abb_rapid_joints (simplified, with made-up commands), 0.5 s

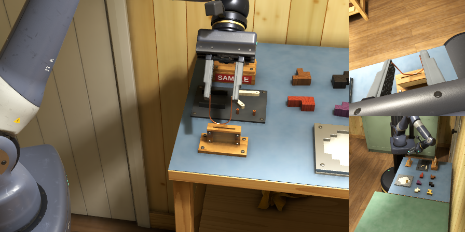R joints -23 47 64 -37 109 -44, 497 49 128, -30 -76 -58, -93 37 0, 42. Torso joints 444. Camera 288 -669 716, 12 75 -65, 98 -19 -4
MoveAbsJ [-23.2,47.0,64.4,-37.4,108.6,-44.3], v10, fine, tool0;
g_MoveTo 41.6;
Set_torso [444.3];

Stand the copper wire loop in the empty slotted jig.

MoveAbsJ [-22.7,48.6,63.9,-37.6,107.4,-44.1], v30, fine, tool0;
g_MoveTo 36.0;
